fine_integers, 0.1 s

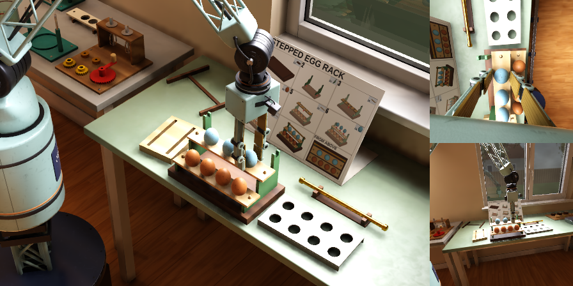R 681 -311 137, 0 0 -100, -88 -47 0, 53. Base. Camera 321 -1686 1390, 14 75 -65, 98 -18 1
68104,-31089,13679,26900,-16192,33,5344,0,0,0

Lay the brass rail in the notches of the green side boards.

68104,-31088,14680,26900,-16192,23,5343,-2,-3,-4
